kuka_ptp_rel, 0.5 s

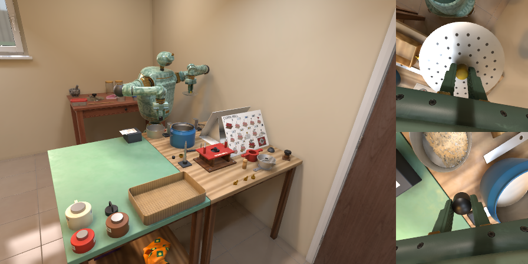R joints 128 87 -114 123 -123 112 -136, 380 -407 196, 2 0 -100, 69 72 1, 31. L joints 121 37 -83 130 154 -115 121, 331 119 303, 0 0 -100, 20 98 0, 21. Torso joints 282. Base. Camera 1362 -1714 782, -41 82 -39, 88 47 6

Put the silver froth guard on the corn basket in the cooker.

R: PTP_REL {A1 -8.10, A2 6.54, A3 -4.99, A4 -3.50, A5 -1.28, A6 -13.63, A7 -1.02}
R: GRIP(0.0)
L: PTP_REL {A1 0.04, A2 -0.05, A3 0.00, A4 0.01, A5 0.02, A6 0.02, A7 0.05}
L: GRIP(0.0)
